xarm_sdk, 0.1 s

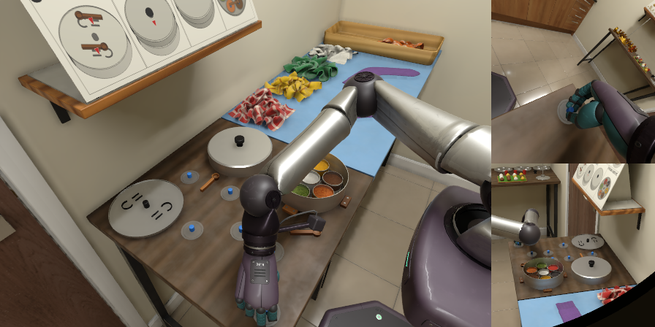R 341 238 863, 0 -1 -100, -52 86 -1, 5, tips 15 37 124, 24 58 125, 6 56 125, -10 40 65, -21 39 59. Base. Camera 226 444 1465, 44 -60 -67, -82 -57 -3
arm.set_servo_cartesian([340.8, 237.6, 863.0, -179.7, -0.2, -148.8])
arm.set_gripper_position(41)
arm.move_thumb(14.8, 37.5, 124.4)
arm.move_index(23.7, 57.8, 125.3)
arm.move_middle(6.0, 56.4, 125.0)
arm.move_ring(-9.7, 40.1, 65.2)
arm.move_little(-21.4, 39.0, 58.6)
base.move(0.0, 0.0, 0.0)

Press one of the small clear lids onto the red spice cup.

arm.set_servo_cartesian([341.9, 235.9, 875.4, -179.7, -0.2, -148.8])
arm.set_gripper_position(0)
arm.move_thumb(17.1, 54.3, 117.8)
arm.move_index(22.0, 48.7, 122.5)
arm.move_middle(5.4, 48.8, 121.2)
arm.move_ring(-9.7, 40.1, 62.2)
arm.move_little(-20.3, 39.0, 56.7)
